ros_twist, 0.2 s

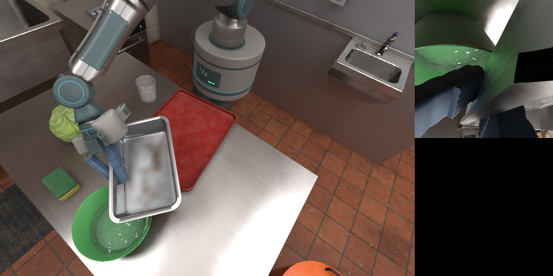R 793 178 133, 20 63 -75, -72 61 32, 3. Camera 863 469 693, -49 -29 -82, -62 78 10

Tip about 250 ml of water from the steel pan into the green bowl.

twist: {linear: {x: 0.010, y: -0.003, z: -0.003}, angular: {x: -0.07, y: -0.30, z: -0.01}}
gripper: {position: 0.000}
